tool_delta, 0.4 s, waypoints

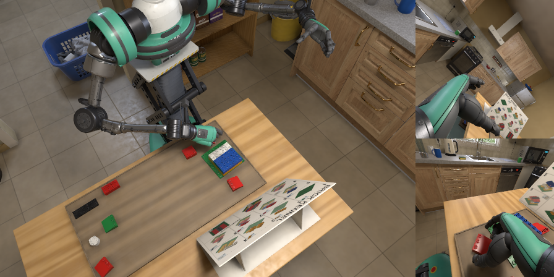R -30 1068 653, 9 88 47, 98 0 -19, 47, tips 15 5 124, 15 90 125, 6 44 74, -10 40 66, -22 39 60. L 373 825 881, -43 2 -90, -90 -2 43, 96, tips 15 12 123, 21 -106 124, 4 -106 125, -13 -107 122, -28 -104 102. Base. Camera 2014, -3 86 50, 100 4 0

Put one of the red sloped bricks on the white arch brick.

R488501522500500500490t499507500i501493500m500500500r500500500l500500500 L500500500 B500500500
